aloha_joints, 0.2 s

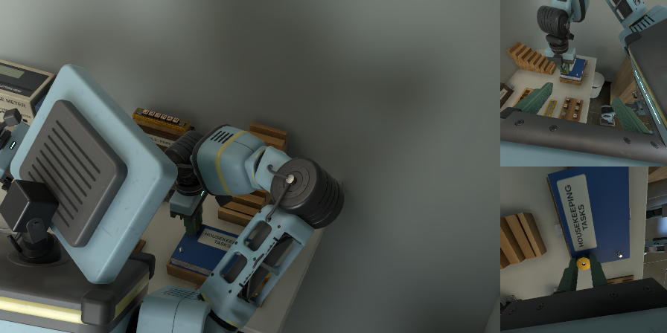R joints -12 146 52 116 -61 68 163, 455 -170 73, -1 -1 -100, -99 16 1, 22. L joints 104 34 -26 129 -72 83 -7, 365 62 255, -2 -84 -54, -98 11 -14, 110. Torso joints 285. Base. Camera -530 -492 1295, 69 14 -71, 20 -98 0
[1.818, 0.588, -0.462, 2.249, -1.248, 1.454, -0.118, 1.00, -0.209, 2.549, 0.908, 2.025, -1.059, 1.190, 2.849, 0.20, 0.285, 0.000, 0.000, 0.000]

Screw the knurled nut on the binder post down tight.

[1.819, 0.587, -0.462, 2.249, -1.249, 1.454, -0.118, 1.00, -0.208, 2.551, 0.907, 2.024, -1.055, 1.195, 2.852, 0.12, 0.284, 0.000, 0.000, 0.000]
